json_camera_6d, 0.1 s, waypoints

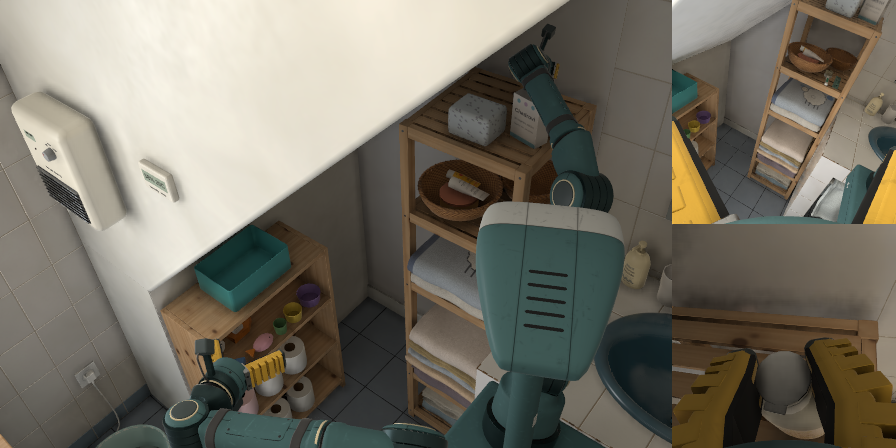R 507 -380 1694, 42 -14 90, 89 23 -38, 26. L -151 222 1205, 37 -46 81, 93 9 -37, 87. Camera 2418, -9 -74 -66
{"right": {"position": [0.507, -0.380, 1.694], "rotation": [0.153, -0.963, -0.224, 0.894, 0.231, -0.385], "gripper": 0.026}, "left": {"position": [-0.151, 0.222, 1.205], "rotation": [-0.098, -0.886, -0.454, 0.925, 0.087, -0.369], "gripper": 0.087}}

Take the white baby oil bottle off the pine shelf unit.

{"right": {"position": [0.506, -0.390, 1.685], "rotation": [0.151, -0.963, -0.225, 0.893, 0.230, -0.386], "gripper": 0.005}, "left": {"position": [-0.151, 0.222, 1.206], "rotation": [-0.098, -0.886, -0.454, 0.925, 0.087, -0.369], "gripper": 0.087}}
